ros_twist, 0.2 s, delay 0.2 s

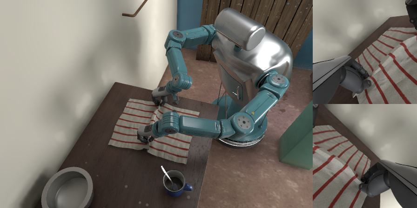R 656 -2 35, 1 -1 -100, 68 -74 2, 0, tips 16 40 123, 20 54 125, 4 53 123. L 795 159 34, 1 -1 -100, -79 61 -2, 0, tips 16 -39 123, 21 -53 124, 4 -53 124. Camera 925 627 903, -23 -58 -78, -90 43 -5

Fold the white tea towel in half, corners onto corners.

right_twist: {linear: {x: -0.001, y: 0.000, z: 0.097}, angular: {x: 0.00, y: 0.00, z: 0.00}}
right_gripper: {position: 0.000}
right_thumb: {thumb_x: -0.001, thumb_y: 0.010, thumb_z: 0.002}
right_index: {index_x: 0.000, index_y: 0.000, index_z: 0.000}
right_middle: {middle_x: 0.000, middle_y: 0.000, middle_z: 0.000}
left_twist: {linear: {x: 0.002, y: -0.003, z: 0.097}, angular: {x: 0.00, y: 0.00, z: 0.00}}
left_gripper: {position: 0.000}
left_thumb: {thumb_x: 0.000, thumb_y: 0.000, thumb_z: 0.000}
left_index: {index_x: -0.002, index_y: 0.006, index_z: 0.001}
left_middle: {middle_x: 0.000, middle_y: 0.000, middle_z: 0.000}
